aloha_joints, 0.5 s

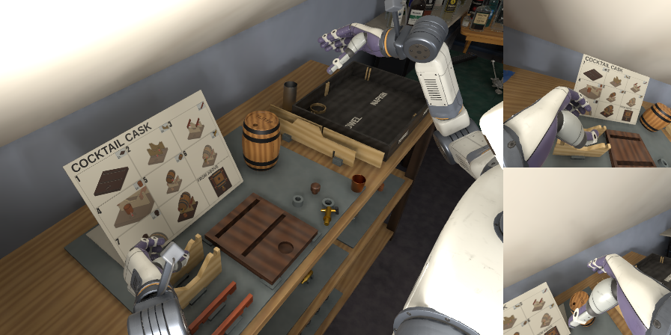R joints 39 53 7 127 46 -92 86, 538 -353 1235, 66 48 -57, 66 -73 15, 96, tips 15 -12 123, 21 106 124, 4 106 125, -13 107 122, -28 104 102. L joints 13 33 4 128 54 -69 61, 526 190 1045, 25 -81 -54, -96 -27 -3, 40, tips 15 -18 124, 21 -72 125, 4 -75 125, -12 -75 122, -27 -77 109. Torso joints 691. Camera 118 442 1653, 48 -58 -66, -77 -63 0
[0.225, 0.571, 0.063, 2.229, 0.938, -1.209, 1.072, 0.42, 0.015, -0.018, 0.124, 0.021, -0.072, 0.125, 0.004, -0.075, 0.125, -0.012, -0.075, 0.122, -0.027, -0.077, 0.109, 0.688, 0.923, 0.129, 2.214, 0.804, -1.600, 1.500, 1.00, 0.015, -0.012, 0.123, 0.021, 0.106, 0.124, 0.004, 0.106, 0.125, -0.013, 0.107, 0.122, -0.028, 0.104, 0.102, 0.691]

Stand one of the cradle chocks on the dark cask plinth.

[0.431, 0.661, -0.144, 1.967, 1.012, -1.290, 0.797, 0.22, 0.016, -0.034, 0.123, 0.021, -0.063, 0.124, 0.004, -0.068, 0.124, -0.012, -0.070, 0.122, -0.027, -0.072, 0.109, 0.516, 0.964, 0.272, 2.128, 1.095, -1.501, 1.071, 1.00, 0.015, -0.012, 0.123, 0.021, 0.106, 0.124, 0.004, 0.106, 0.125, -0.013, 0.107, 0.122, -0.028, 0.104, 0.102, 0.691]
